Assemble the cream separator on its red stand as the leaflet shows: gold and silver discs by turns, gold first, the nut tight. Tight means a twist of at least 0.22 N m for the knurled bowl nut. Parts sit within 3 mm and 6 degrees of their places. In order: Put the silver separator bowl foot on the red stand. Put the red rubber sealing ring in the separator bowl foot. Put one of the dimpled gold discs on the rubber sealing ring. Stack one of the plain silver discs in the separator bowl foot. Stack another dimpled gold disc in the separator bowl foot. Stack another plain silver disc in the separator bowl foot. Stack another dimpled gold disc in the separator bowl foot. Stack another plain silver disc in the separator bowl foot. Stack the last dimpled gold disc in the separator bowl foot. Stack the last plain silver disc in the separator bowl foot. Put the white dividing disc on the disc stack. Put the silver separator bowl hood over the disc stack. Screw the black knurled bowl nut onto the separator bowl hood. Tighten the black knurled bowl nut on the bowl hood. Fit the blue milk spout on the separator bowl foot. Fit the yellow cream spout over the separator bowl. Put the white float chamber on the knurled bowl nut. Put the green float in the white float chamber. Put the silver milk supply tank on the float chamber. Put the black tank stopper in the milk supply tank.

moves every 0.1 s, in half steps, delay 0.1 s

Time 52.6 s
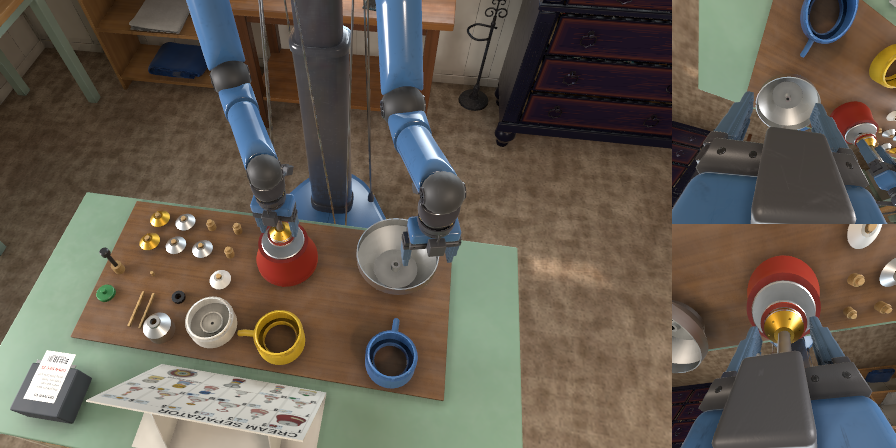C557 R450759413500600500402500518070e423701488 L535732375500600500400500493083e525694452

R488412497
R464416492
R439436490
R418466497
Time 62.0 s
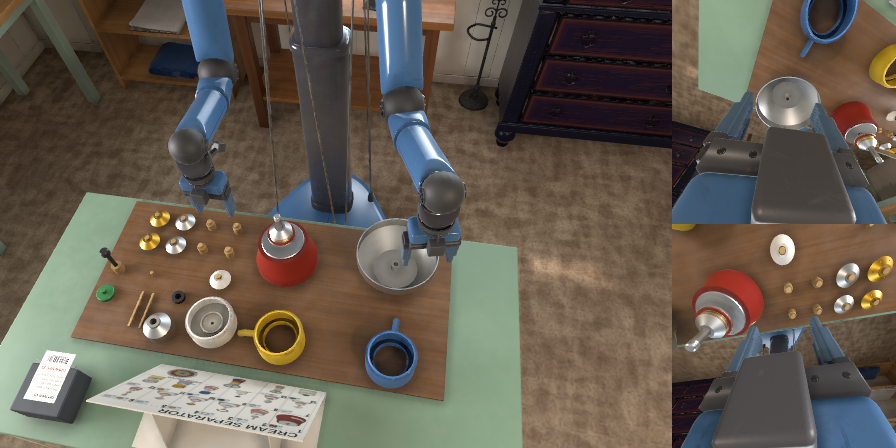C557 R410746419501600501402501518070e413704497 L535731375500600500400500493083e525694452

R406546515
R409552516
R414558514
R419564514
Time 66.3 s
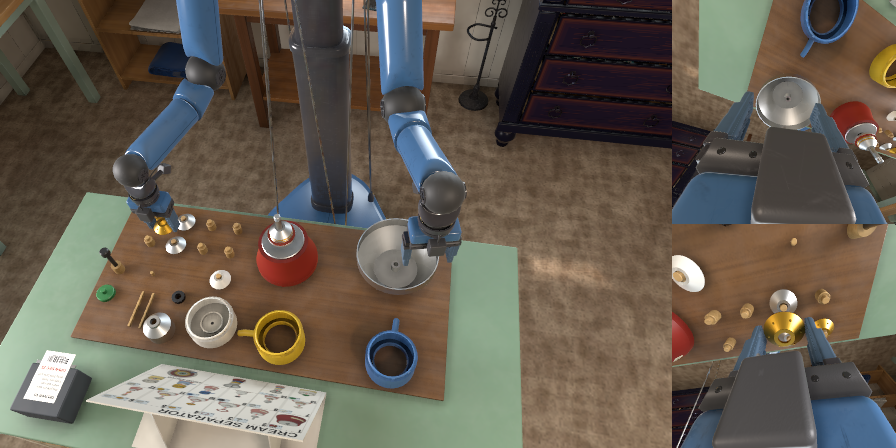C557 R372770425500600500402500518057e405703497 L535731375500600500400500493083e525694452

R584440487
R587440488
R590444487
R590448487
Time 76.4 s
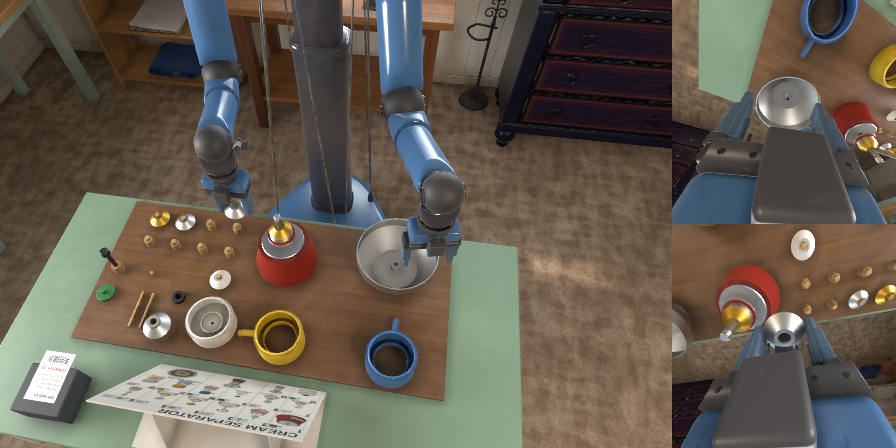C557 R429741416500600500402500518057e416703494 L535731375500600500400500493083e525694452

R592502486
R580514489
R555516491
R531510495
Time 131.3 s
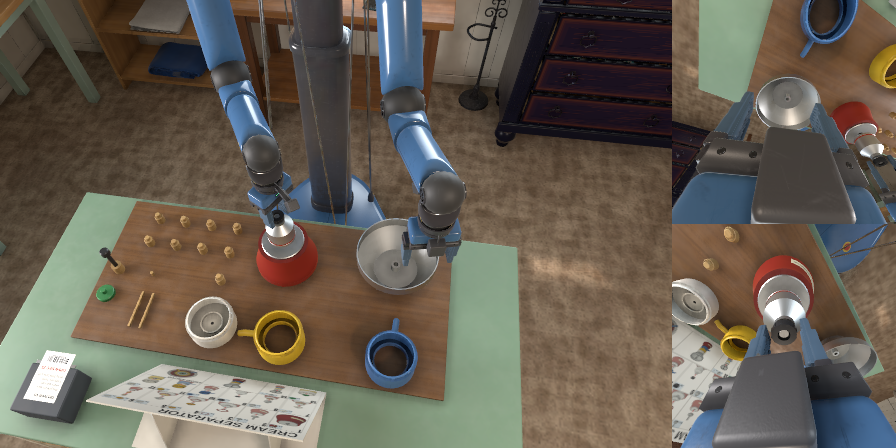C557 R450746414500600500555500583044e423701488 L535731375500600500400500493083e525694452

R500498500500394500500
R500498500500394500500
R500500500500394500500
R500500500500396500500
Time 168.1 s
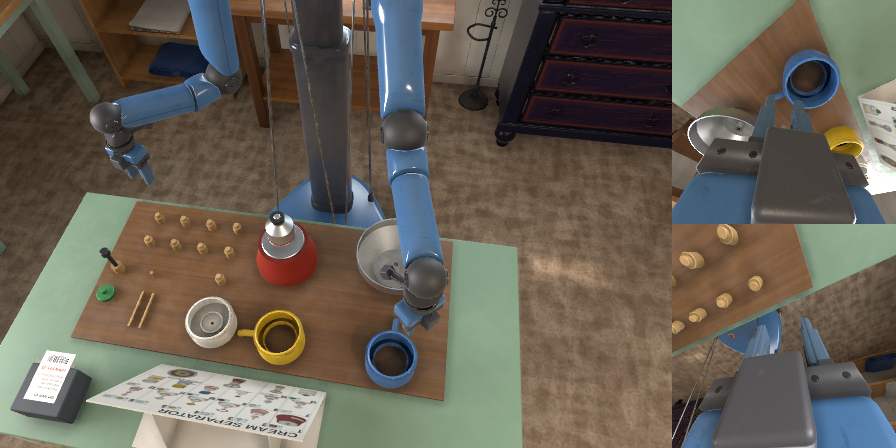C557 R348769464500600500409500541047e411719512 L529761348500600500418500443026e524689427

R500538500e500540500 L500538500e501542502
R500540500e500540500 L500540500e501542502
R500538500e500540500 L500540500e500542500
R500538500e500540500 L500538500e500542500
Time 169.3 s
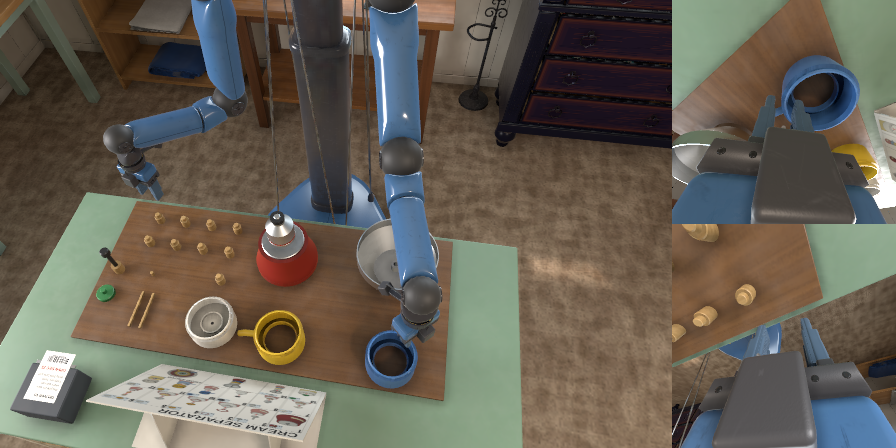C557 R348786464500600500409500541047e411740512 L529778348500600500418500443026e524710428

L499518498
L498536496
L499534498
L500524500498498501500
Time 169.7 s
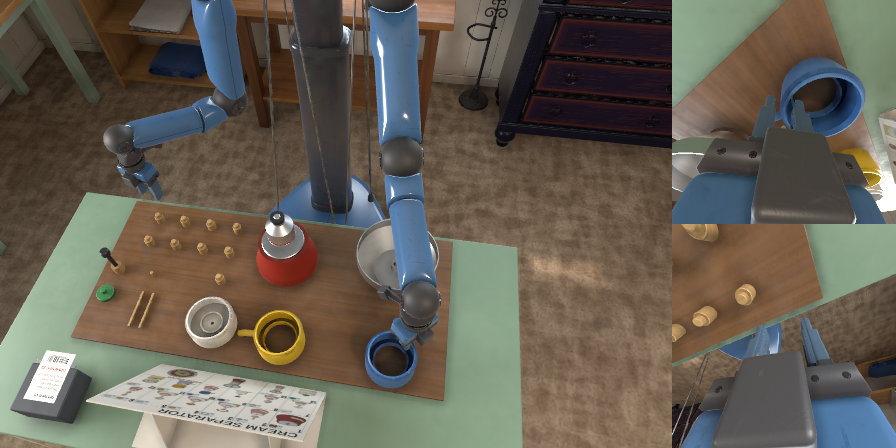C557 R348786464500600500409500541047e411740512 L528783348500600500418500443026e524709426

hold
L501504502500500500500
L500500500
hold
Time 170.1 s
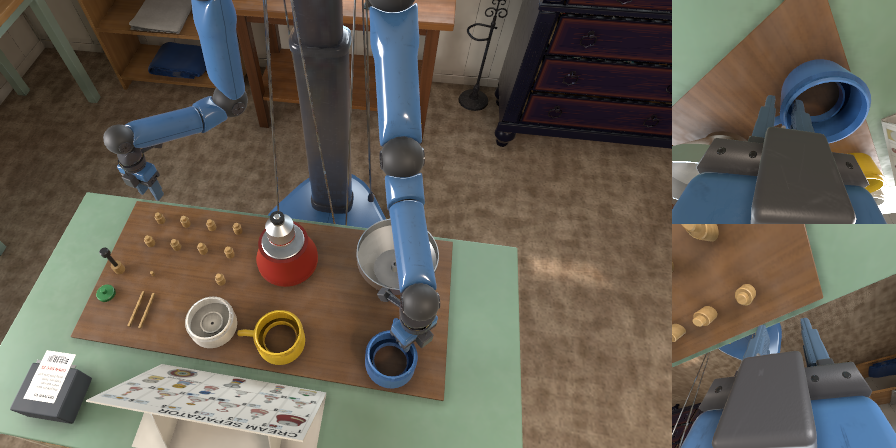C557 R348786464500600500409500541047e411740512 L529786348500600500418500442026e524708426

hold
hold
L500500500500500500474
hold
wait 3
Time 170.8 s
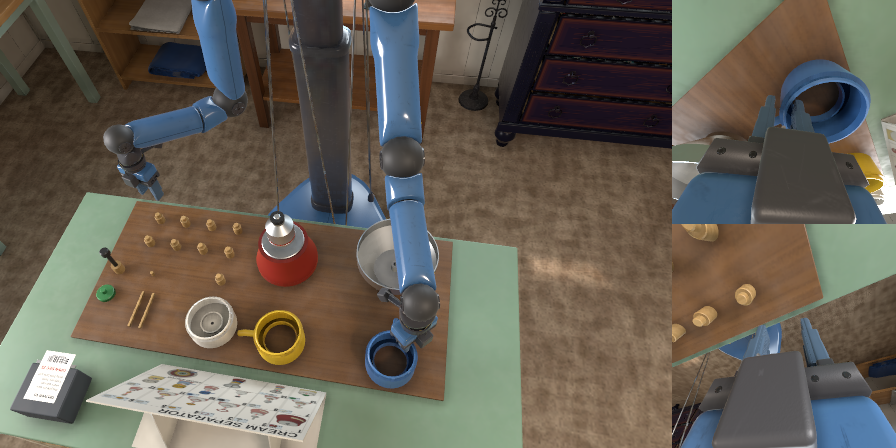C557 R348786464500600500409500541047e411740512 L528786348500600500418500442024e524708425

hold
hold
hold
L500488500
L500468500
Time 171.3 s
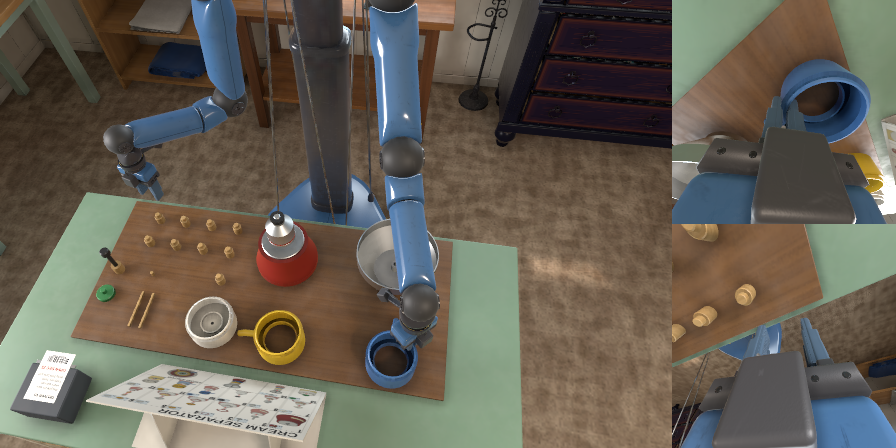C557 R348786464500600500409500541047e411740512 L528786348500600500418500442010e524708425

L500458500
L499464503
L501476502
L500490500
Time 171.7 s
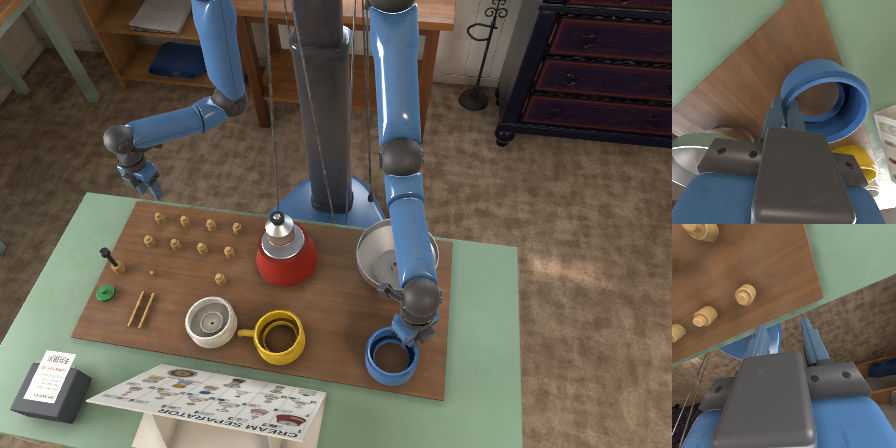C557 R348786464500600500409500541047e411740512 L528778348500600500418500442010e524710427

hold
hold
B500502500
B499508500
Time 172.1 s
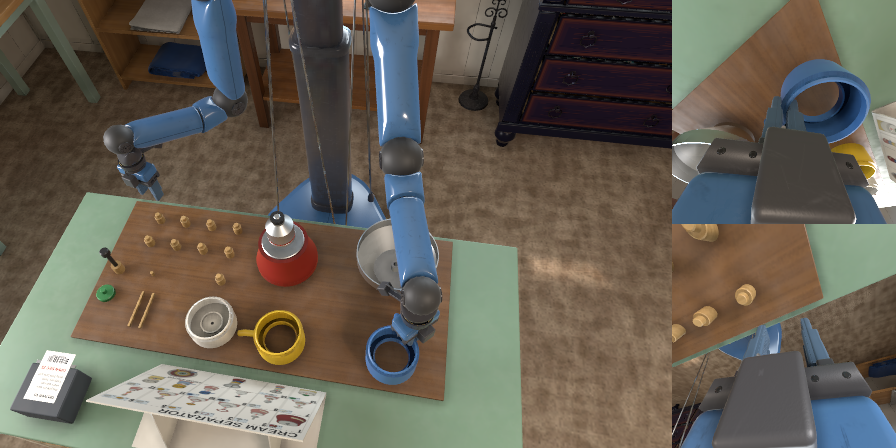C557 R348786464500600500409500541047e411740512 L529777348500600500418500442010e524710427

B498516500
B497525500
B496532501
B495539501
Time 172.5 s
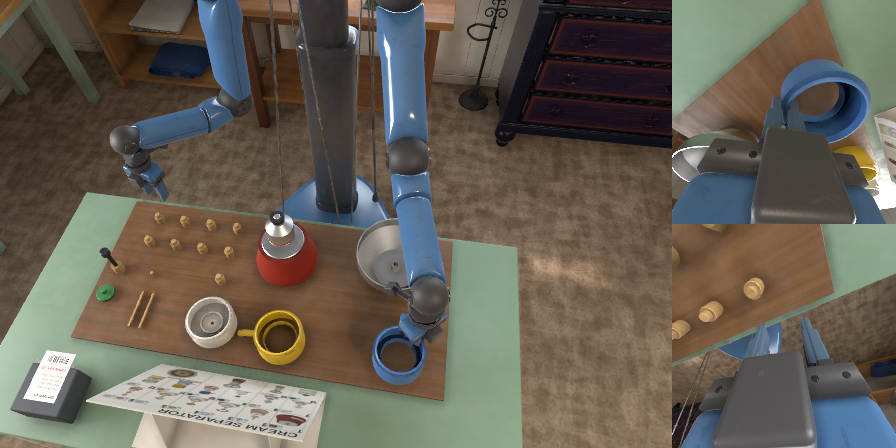C557 R354787464501600500409501541047e417740511 L534777348501600500418501442010e530710427

B494545500
B493550500
B493553500
B493555500
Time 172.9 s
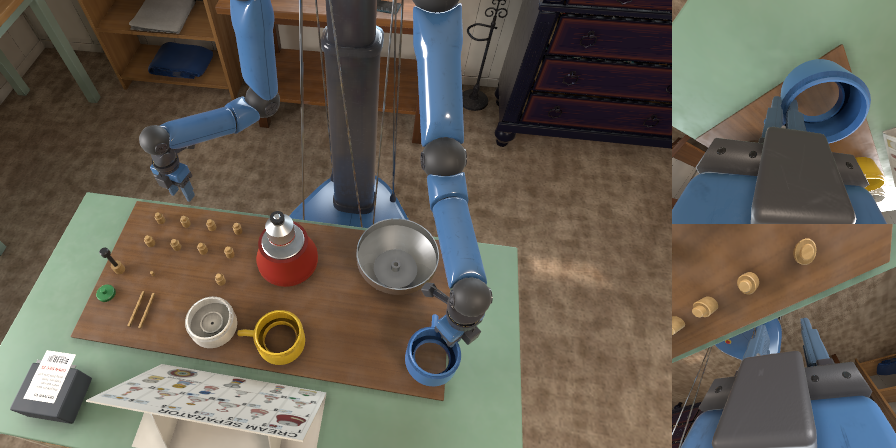C557 R374787463500600500409500541047e437740510 L555777347500600500418500442010e550710426

B493555500
B493555501
B493553501
B493550500
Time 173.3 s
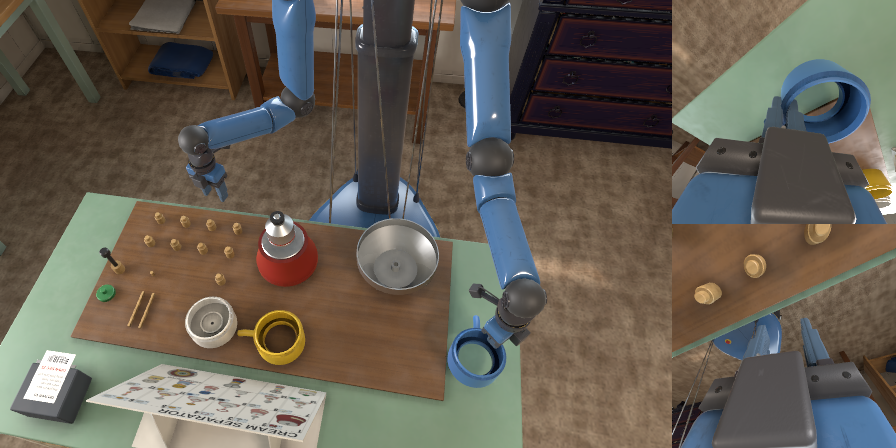C557 R399786462500600500409500541047e462740509 L580777346500600500418500442010e575710425

B494545500
B495539500
B496532500
B497525500
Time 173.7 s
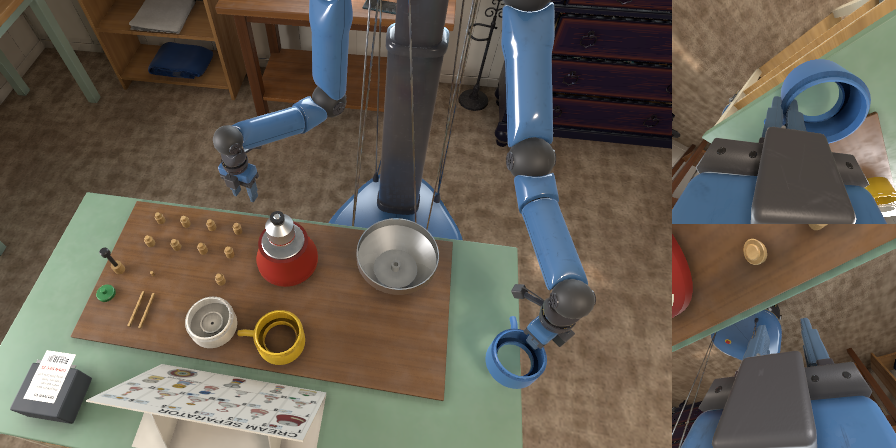C557 R420786461500600500409500541047e483740508 L601778345500600500418500442010e596710424

B498517500
R496502502 B499508500
hold
hold
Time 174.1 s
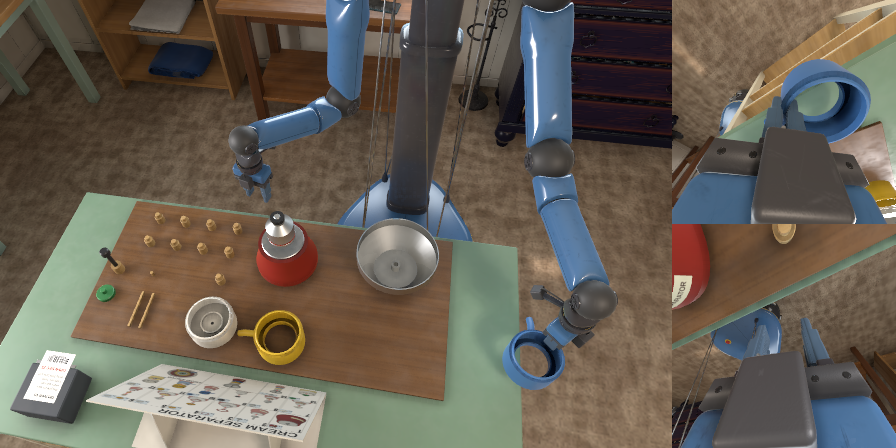C557 R428786460500600500409500541047e491740508 L610778344500600500418500442010e604710424

L475490507500504500500
L454484514500506500500
L431478522500510500500
L413472525500512500500
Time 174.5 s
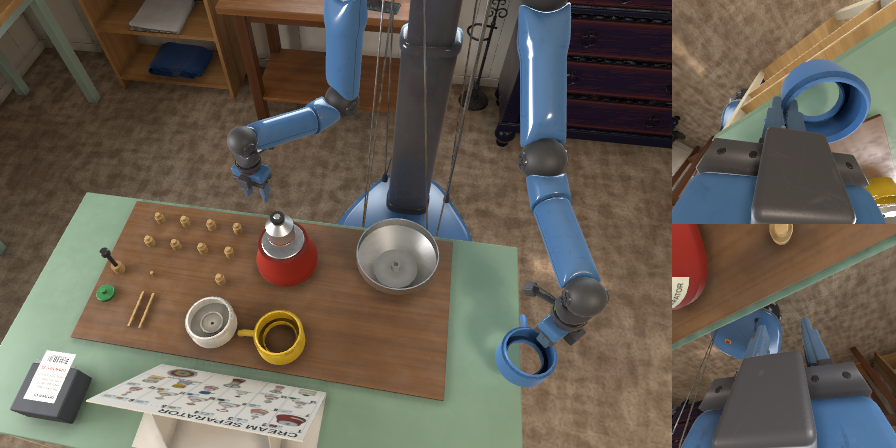C557 R428787460500600500409500541047e491740508 L603776346500600500417500444010e601712426

L403470527500514500500
L400470526501514502500
L400470526501514502500
L403470527501514502500
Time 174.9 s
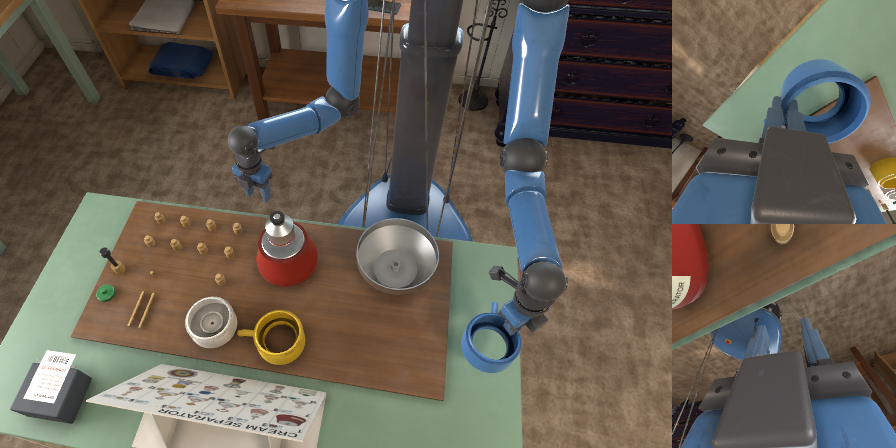C557 R428786460500600500409500541047e491740508 L583769351500600500412500453010e592717431

L404468529500512500500
L404466529500512500500
L404466529501514502500
L404466529501514502500
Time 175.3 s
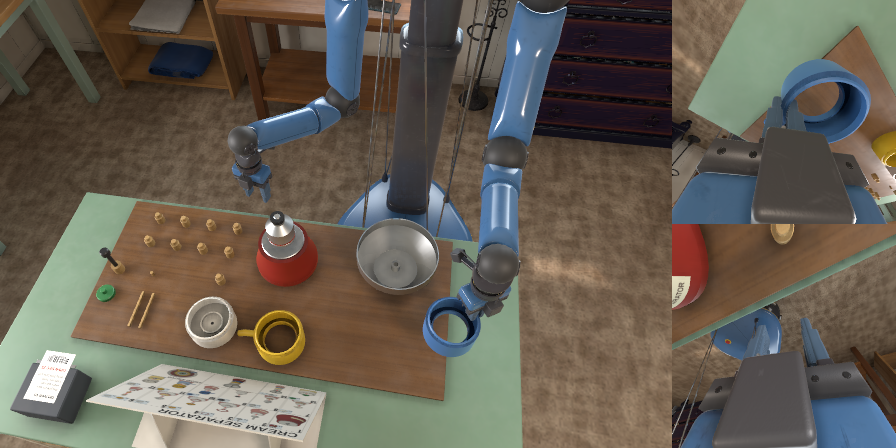C557 R428786460500600500409500541047e491740508 L561763358501600500407501462010e583717434

L404464531500514500500
L406464530500514500500
L406462530501514502500
L407460532501512502500
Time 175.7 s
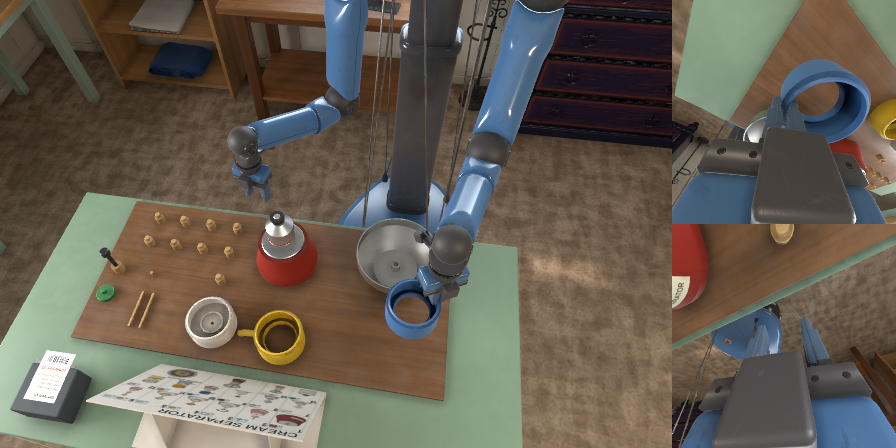C557 R428786460500600500409500541047e491740508 L540755364501600500404501473010e573715435

L408458534499512503500
L408458534498514501500
L409456536500514500500
L411456537501514502500
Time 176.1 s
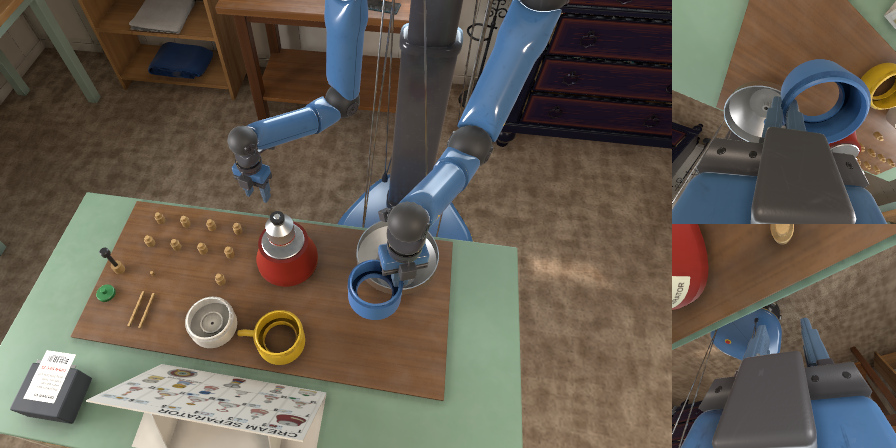C557 R428786460500600500409500541047e491740508 L516745372501600499401501484010e559708436

L411454537501512502500
L412454538500512500500
L414456542500514500500
L413458547501514502500
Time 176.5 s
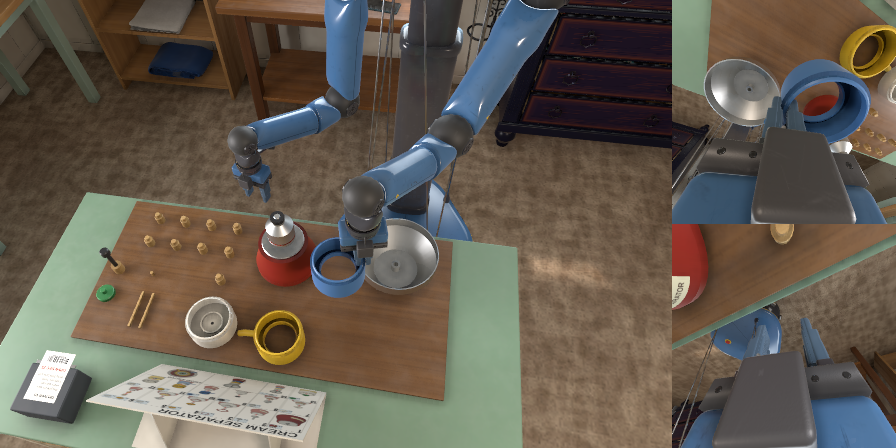C557 R428786460500600500409500541047e491740508 L499736380501600500400501493010e550702436

L416462552501514502500
L416468558499514503500
L421478565499512503500
L427486573500512500500
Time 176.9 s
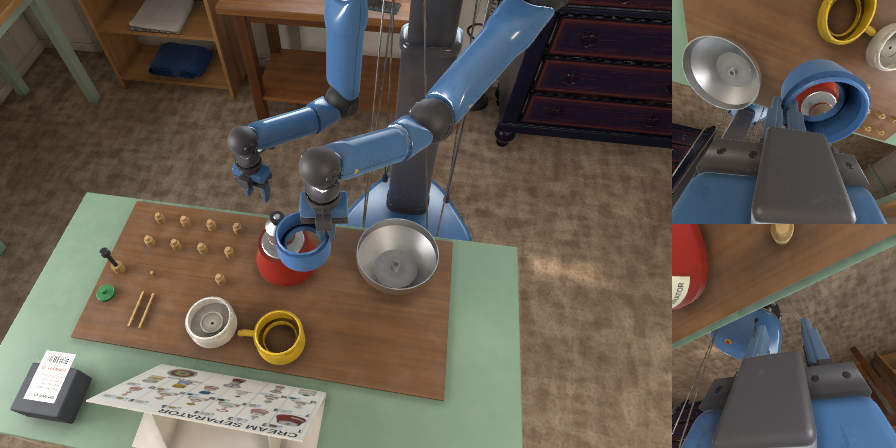C557 R428786460500600500409500541047e491740508 L480729391500600500400500504010e538693440

L439498575500512500500
L451508572501512502500
L469512555
L486506532501504502500
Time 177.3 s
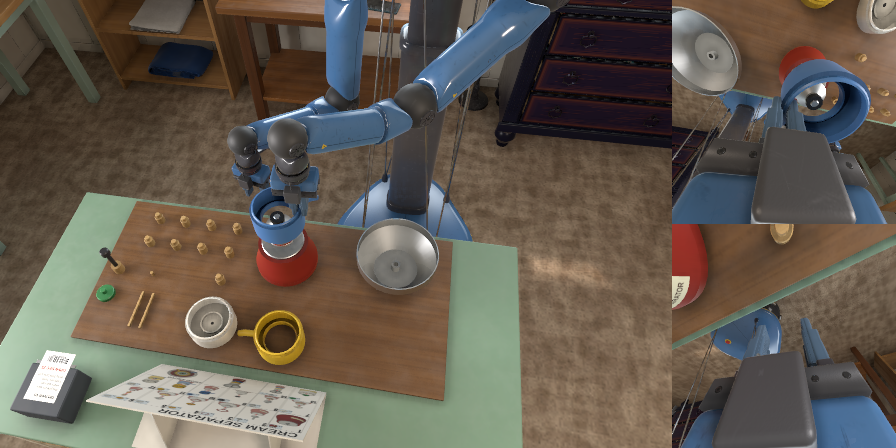C557 R428787460500600500409500541047e491740508 L465728407500600500401500513010e531691448

L497502512
hold
L500500500
hold
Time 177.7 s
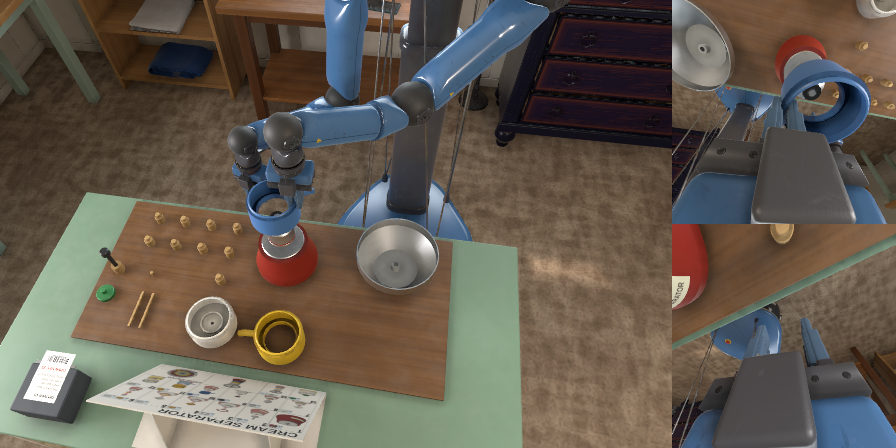C557 R428786460500600500409500541047e491740508 L464729412500600500401500515010e530692451

hold
hold
hold
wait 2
L502496499
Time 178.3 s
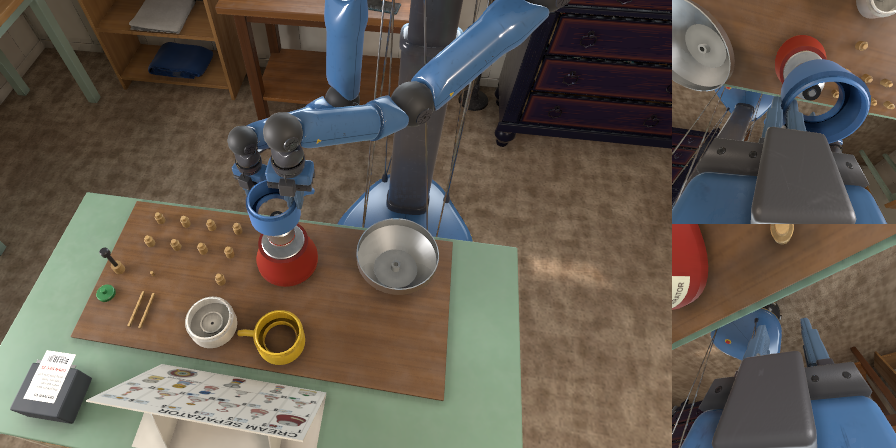C557 R428786460500600500409500541047e491740508 L463729412500600500401500515010e530692451

hold
hold
hold
L503516501
L503534501
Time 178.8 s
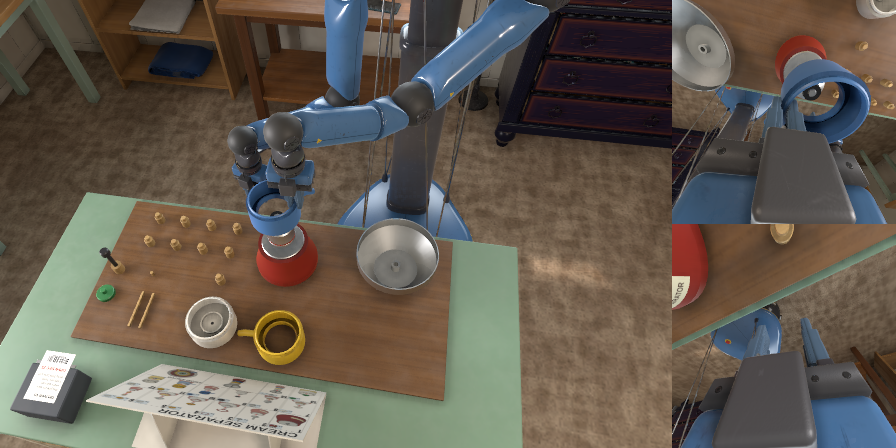C557 R428786460500600500409500541047e491740508 L464729411500600500401500515010e530692451

L503556501
L501574502
L501584502
L500582500
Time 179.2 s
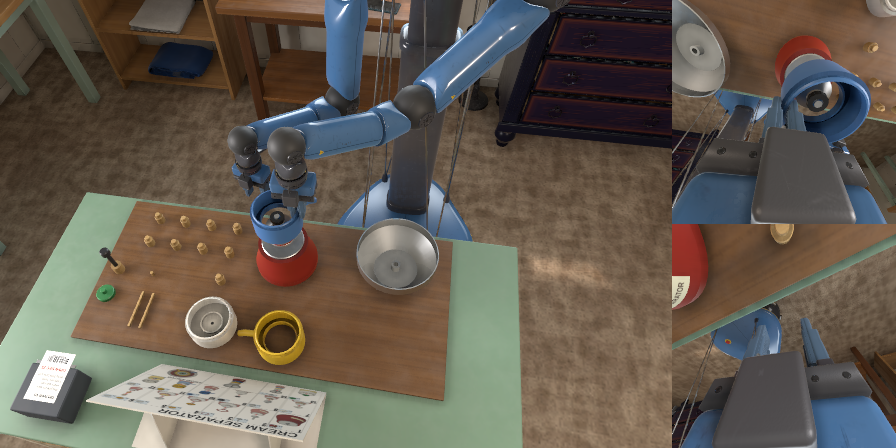C557 R428786460500600500409500541047e491740508 L464741412500600500401500515010e532696452

L500568500
L500550500
L500534500
L501522502
